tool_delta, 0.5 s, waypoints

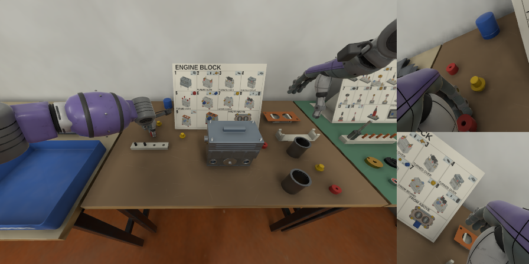R 319 221 353, 0 100 0, 0 0 100, 96, tips 15 -20 119, 21 113 120, 4 114 121, -12 115 117. L -218 448 447, 1 100 -1, 50 -1 -86, 20, tips 15 -28 124, 24 -62 126, 6 -62 125, -10 -40 63. Base. Head 0 45. Camera 1265, 0 71 71, 100 0 0

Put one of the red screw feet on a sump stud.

R500500499500501499500t500501500i500500499m500499500r500500500 L500500482501500500485t502483496i498510497m500506498r500499495 B500500500 E500500
